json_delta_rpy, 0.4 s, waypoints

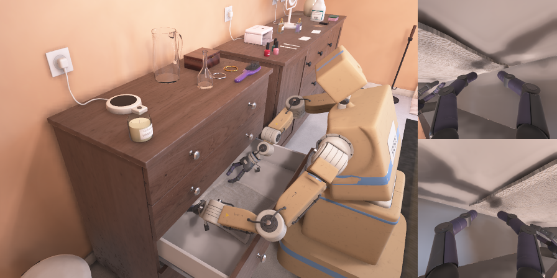R 566 134 28, 56 44 -70, -62 79 -1, 38, tips 0 -27 146, 0 27 147. L 583 385 27, 58 -51 -63, 66 75 0, 38, tips 0 28 146, 0 -27 147. Camera 28 1172 1020, 45 -70 -55, -84 -54 1

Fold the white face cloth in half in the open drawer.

{"right": {"position": {"x": 3.4, "y": 2.2, "z": -12.0}, "rotation": {"roll": 0.3, "pitch": -0.4, "yaw": 0.4}, "thumb": {"thumb_x": 0.0, "thumb_y": -0.2, "thumb_z": 0.1}, "index": {"index_x": 0.0, "index_y": -0.1, "index_z": 0.2}}, "left": {"position": {"x": 5.0, "y": -4.0, "z": -12.0}, "rotation": {"roll": 0.1, "pitch": 0.0, "yaw": 0.1}, "thumb": {"thumb_x": 0.0, "thumb_y": -0.3, "thumb_z": 0.3}, "index": {"index_x": 0.0, "index_y": -0.3, "index_z": 0.1}}}
